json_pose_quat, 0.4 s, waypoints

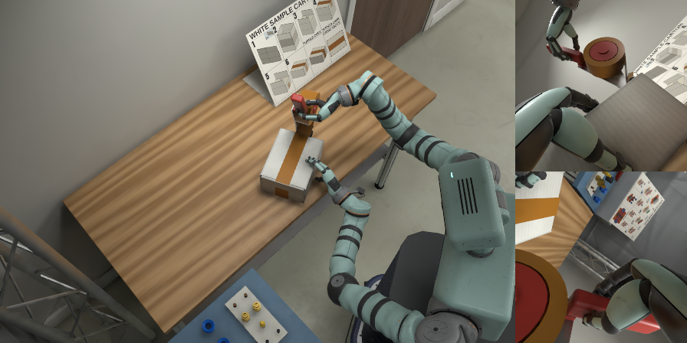R 608 -287 299, 96 -2 -27, 1 100 -4, 18, tips 11 20 105, 18 47 105, 1 53 106. L 536 -233 65, 81 -38 -45, -41 19 -89, 78, tips 13 6 105, 18 -85 105, 4 -85 105. Base. Camera 387 535 1419, 21 -45 -87, -93 -36 -4
{"right": {"position": [0.608, -0.287, 0.299], "rotation": [0.602, -0.010, 0.798, -0.019], "gripper": 0.018, "thumb": [0.011, 0.020, 0.105], "index": [0.018, 0.047, 0.105], "middle": [0.001, 0.053, 0.106]}, "left": {"position": [0.536, -0.233, 0.065], "rotation": [0.281, -0.458, 0.718, -0.442], "gripper": 0.078, "thumb": [0.013, 0.006, 0.105], "index": [0.018, -0.085, 0.105], "middle": [0.004, -0.085, 0.105]}, "base": [0.000, 0.000, 0.000]}

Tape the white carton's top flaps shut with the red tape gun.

{"right": {"position": [0.609, -0.254, 0.297], "rotation": [0.602, -0.029, 0.797, -0.038], "gripper": 0.002, "thumb": [0.028, 0.059, 0.085], "index": [0.017, 0.029, 0.096], "middle": [0.003, 0.039, 0.099]}, "left": {"position": [0.536, -0.233, 0.060], "rotation": [0.277, -0.460, 0.721, -0.438], "gripper": 0.063, "thumb": [0.013, 0.006, 0.104], "index": [0.017, -0.072, 0.107], "middle": [0.004, -0.074, 0.105]}}
